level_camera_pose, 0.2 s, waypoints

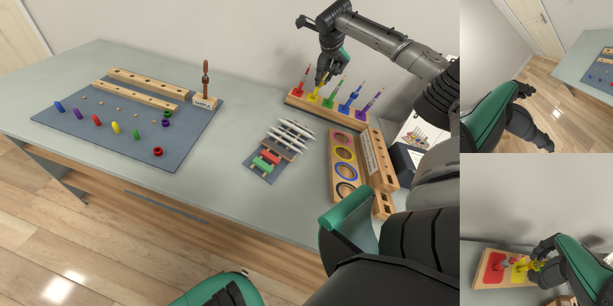R 364 288 613, 9 99 -9, 79 -2 62, 19, tips 15 30 124, 24 63 125, 6 65 126, -9 41 57, -22 41 52. L -451 -85 94, 0 100 0, 76 0 -65, 96, tips 15 12 123, 21 -106 124, 4 -106 125, -13 -107 122, -28 -104 102. Base. Head -32 39. Camera 1204, 9 76 64, 99 -12 0
R591572403509599491579498562019t500500500i500500500m500500500r500500500l500500500 L387479274500600500576500435096t500500500i500500500m500500500r500500500l500500500 B500500500 E500500

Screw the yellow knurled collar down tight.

R591572403512599496541499591021t500499500i500501500l501501500 L387479273500600500576500435096
